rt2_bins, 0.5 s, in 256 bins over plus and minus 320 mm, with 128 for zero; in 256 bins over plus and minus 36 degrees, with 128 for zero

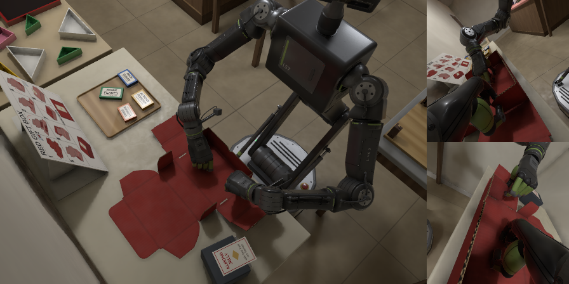R 460 -40 -5, 2 2 -100, 26 97 2, 9, tips 17 30 103, 18 65 104, 6 44 70, -10 41 62, -21 39 56. L 449 119 37, 0 -17 -99, -1 99 -17, 0, tips 19 -35 106, 19 -49 107, 7 -45 63, -10 -42 56, -22 -41 51. Base. Camera 881 418 1171, -37 -37 -85, -76 65 5

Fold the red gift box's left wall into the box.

0 128 128 128 128 128 128 222 128 128 128 128 128 128 128 128 128 128 128 128 128 128 128 123 128 134 127 128 132 255 128 128 128 128 128 128 128 128 128 128 128 128 128 128 128 128 128 128
